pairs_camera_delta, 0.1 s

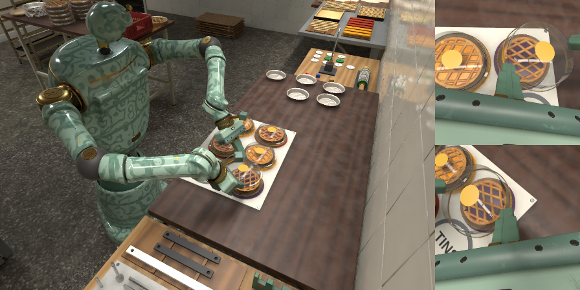R 74 131 908, 58 37 73, 47 58 -67, 0. L 91 37 1012, 48 86 19, -66 49 -56, 0. Base. Camera 790, 0 -75 -66

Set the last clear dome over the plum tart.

R: position x=+1 y=+2 z=+3 | L: position x=+1 y=+2 z=+3 rotation rx=-0.1 ry=+0.0 rz=+0.1 grip=+1 | base forward=+0 left=+0 turn_left=+0.0
